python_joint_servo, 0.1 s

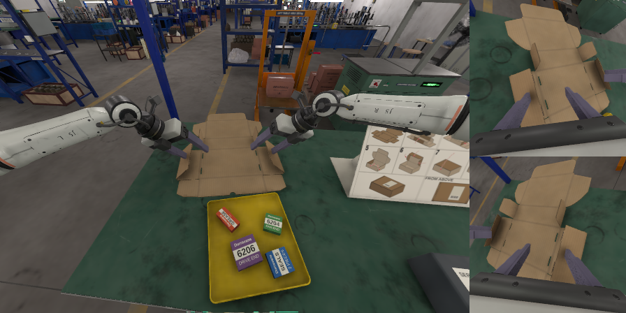R joints 98 40 -110 86 -70 45 28, 591 -113 78, 27 48 -84, 22 -88 -43, 90. L joints 78 50 -82 97 -94 57 45, 570 152 78, 34 -42 -84, -9 -90 42, 90. Torso joints 335. Base. Head 0 46. Camera 150 0 485, 70 0 -72, 0 -100 0
right.servo_j([1.707, 0.691, -1.917, 1.496, -1.221, 0.777, 0.492])
right.gripper.move(0.090)
left.servo_j([1.365, 0.867, -1.428, 1.686, -1.647, 0.999, 0.784])
left.gripper.move(0.090)
torso.move(0.335)
base.move(0.000, 0.000, 0.000)
head.move(0.001, 0.799)

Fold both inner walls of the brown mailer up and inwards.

right.servo_j([1.686, 0.665, -1.924, 1.488, -1.237, 0.749, 0.511])
left.servo_j([1.346, 0.843, -1.437, 1.677, -1.672, 0.974, 0.805])
head.move(0.000, 0.797)
